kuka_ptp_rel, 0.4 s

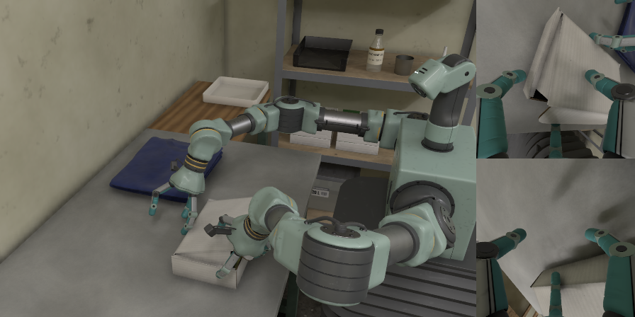R joints 93 0 -90 60 -112 76 18, 637 126 907, 27 36 -90, -87 -30 -38, 104, tips 0 -60 146, 52 30 147, -52 30 147. L joints -39 120 35 138 -118 48 34, 435 233 934, 46 -31 -83, 70 -46 55, 104, tips 0 60 147, 52 -30 147, -52 -30 146. Torso joints 269. Base. Camera 170 1005 1657, 27 -82 -50, -95 -32 1

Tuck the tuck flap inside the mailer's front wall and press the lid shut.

R: PTP_REL {A1 -0.01, A2 -0.02, A3 0.00, A4 -0.07, A5 0.02, A6 0.00, A7 -0.05}
R: GRIP(105.2)
L: PTP_REL {A1 -0.29, A2 3.95, A3 1.36, A4 -7.73, A5 16.72, A6 1.07, A7 -12.43}
L: GRIP(104.2)
